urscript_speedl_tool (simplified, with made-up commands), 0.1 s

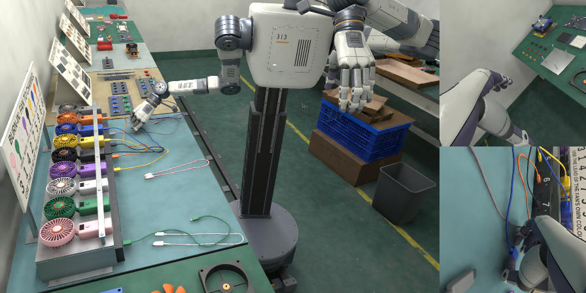R -361 791 1363, -59 80 10, -16 0 -99, 12, tips 17 28 106, 18 66 107, 6 43 74, -10 40 66, -21 39 59. L 278 293 691, 0 100 0, -4 0 100, 96, tips 15 12 123, 21 -106 124, 4 -106 125, -13 -107 122, -28 -104 102. Base. Camera 791, 3 54 84, 100 -5 0

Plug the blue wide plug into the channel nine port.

right: speedl(in_tool([0.000, 0.000, 0.000, 0.00, 0.00, 0.00]), a=5)
right: rq_move(237)
right: set_thumb([0.000, 0.026, -0.003])
right: set_index([0.001, -0.025, -0.003])
right: set_middle([0.000, 0.000, 0.000])
right: set_ring([0.000, 0.000, 0.000])
right: set_little([0.000, 0.000, 0.000])
left: speedl(in_tool([0.000, 0.000, 0.000, 0.00, 0.00, 0.00]), a=5)
left: rq_move(0)
left: set_thumb([0.000, 0.000, 0.000])
left: set_index([0.000, 0.000, 0.000])
left: set_middle([0.000, 0.000, 0.000])
left: set_ring([0.000, 0.000, 0.000])
left: set_little([0.000, 0.000, 0.000])
set_base([0.000, 0.000, 0.00])
